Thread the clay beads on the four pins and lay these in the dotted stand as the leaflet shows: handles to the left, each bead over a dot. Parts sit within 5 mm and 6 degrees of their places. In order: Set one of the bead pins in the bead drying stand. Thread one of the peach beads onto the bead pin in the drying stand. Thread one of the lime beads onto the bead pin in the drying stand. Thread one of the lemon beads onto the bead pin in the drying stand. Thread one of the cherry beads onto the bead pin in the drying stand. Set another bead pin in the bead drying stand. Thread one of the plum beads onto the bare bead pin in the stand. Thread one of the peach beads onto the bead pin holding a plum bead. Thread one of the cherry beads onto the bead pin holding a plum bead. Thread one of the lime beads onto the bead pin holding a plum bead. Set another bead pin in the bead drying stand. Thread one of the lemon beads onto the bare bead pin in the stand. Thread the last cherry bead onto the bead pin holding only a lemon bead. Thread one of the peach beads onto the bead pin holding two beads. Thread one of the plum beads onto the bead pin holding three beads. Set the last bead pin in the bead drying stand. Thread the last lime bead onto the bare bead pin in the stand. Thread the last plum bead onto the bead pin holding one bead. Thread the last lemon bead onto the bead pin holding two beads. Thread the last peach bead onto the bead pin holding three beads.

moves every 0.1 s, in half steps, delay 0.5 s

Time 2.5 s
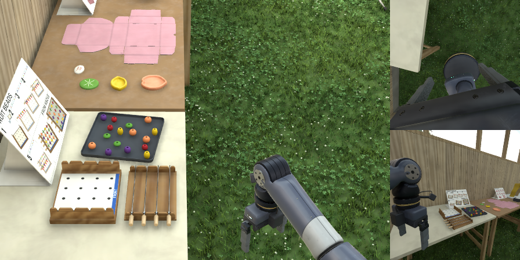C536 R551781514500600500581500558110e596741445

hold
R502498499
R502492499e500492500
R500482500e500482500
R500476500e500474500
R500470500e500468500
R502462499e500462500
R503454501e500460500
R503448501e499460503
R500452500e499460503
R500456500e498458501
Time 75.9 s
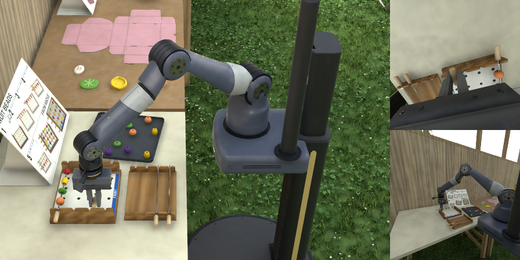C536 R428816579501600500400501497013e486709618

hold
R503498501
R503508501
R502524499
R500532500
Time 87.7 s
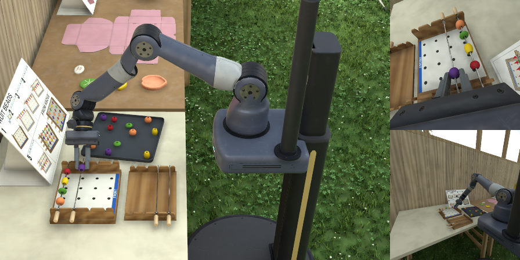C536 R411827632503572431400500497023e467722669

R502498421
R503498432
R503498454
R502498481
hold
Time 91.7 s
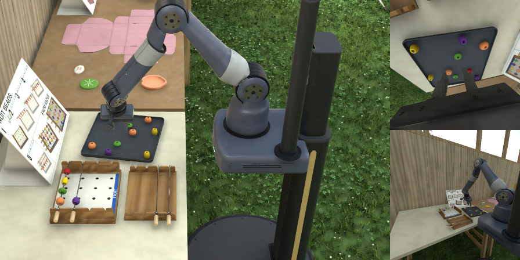C536 R440814679498589545400500495036e487690657

R506508513
hold
R503500501502500499500
hold
hold
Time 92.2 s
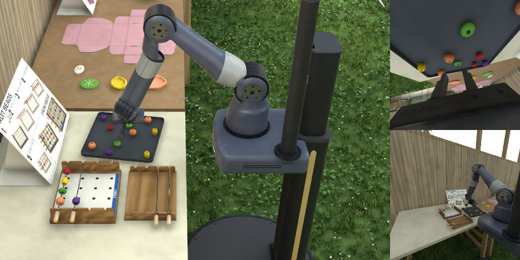C536 R447824700496573569400500494036e478701661

R501510502
R504526503
R504536505
R502536504
R500532500
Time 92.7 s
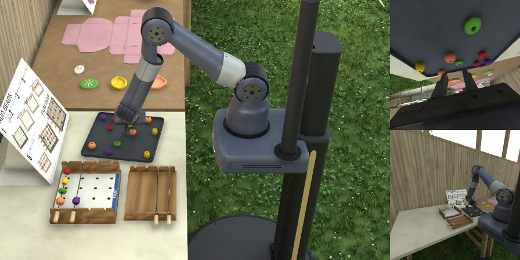C536 R447825702496571571400500494036e477703661

R502524499
R502514499
hold
hold
R503498501500500500464
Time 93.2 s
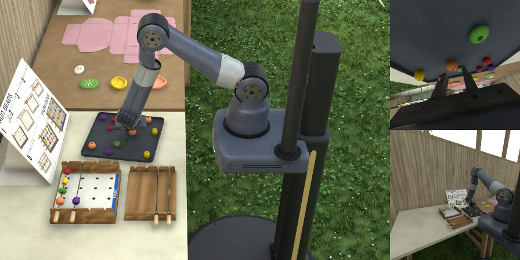C536 R448832702496571571400500494036e473709662

hold
hold
hold
hold
R501480502496500500500
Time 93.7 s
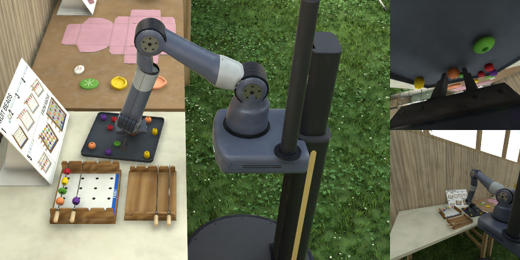C536 R448836702496571571400500494036e471712661

R501454502489500501500
R496432497482502500500
R489422490475502499500
R468438471471500499500
R446468446469500499500
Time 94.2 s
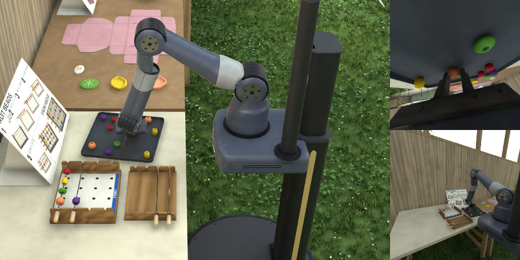C536 R448836702496571571400500494026e472712661

R429488430469500499500
R425498427469500499500
R425502427469500499500
R425502427469500499500
R428502428469500499500
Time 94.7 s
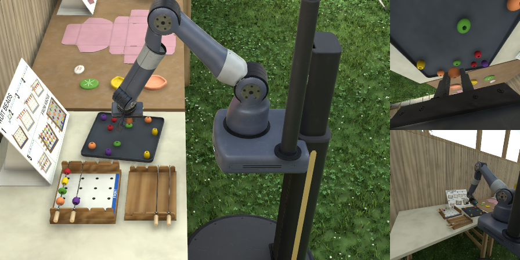C536 R444820699497583556400500495026e483695665

R438504434467500500500
R454506445464502499500
R469508459463502498500
R483512468462500498500
R489514472462500500500
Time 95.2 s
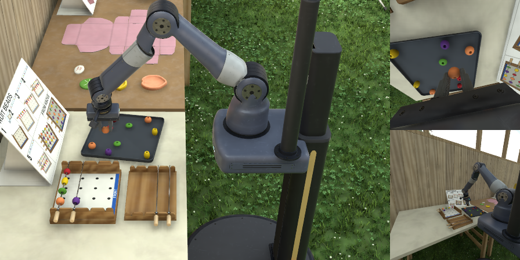C536 R424819679498595530400500495026e480698662

R493514477462502500500
R498514477463502498500
R499514479463502498500
R499514479462500498500
R501512479462500498500
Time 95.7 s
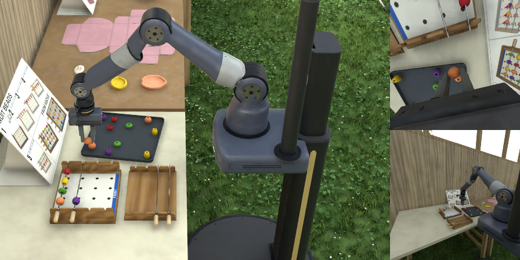C536 R412820664500600497400500495026e475705665

R503514479463502498500
R501512479464502499500
R501512479462500500500
R503510483469500499500
R503508488475500499500
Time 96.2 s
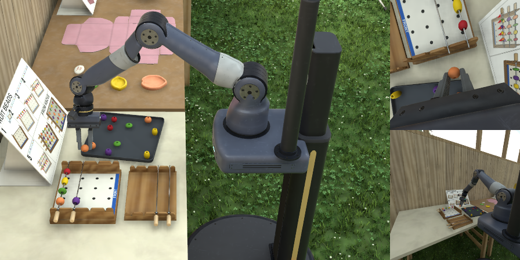C536 R410824657501593463400500496026e472712672

R503504492484500499500
hold
R502498499
hold
hold
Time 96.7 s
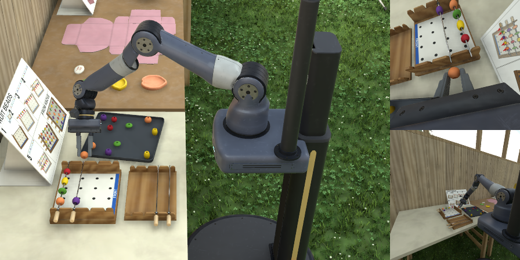C536 R410828652502575434400500497026e468724679

hold
R503498496
R505498491
R504498485
R501498484
R500498482
R503496483
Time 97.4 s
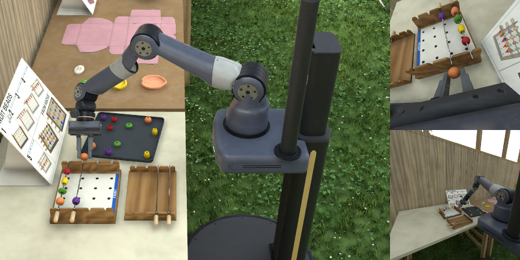C536 R410829651503571429400500497026e468727681

R504488489504500500500
R503478496507500501500
R502472499510500502500
R501470497512500501500
R501476488511500499500
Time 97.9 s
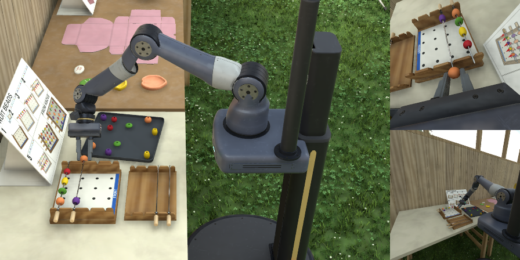C536 R411829647503571429400500497026e467726678

R504482480506500499500
R503492474
R502502468
R502518466494500501500
R503528465489500501500
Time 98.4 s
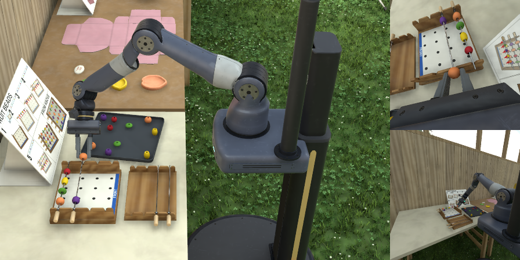C536 R411823645502576435400500497026e469719675

R502530462487500500500
R503524454487500500500
R504514443
R504502429
R503498423
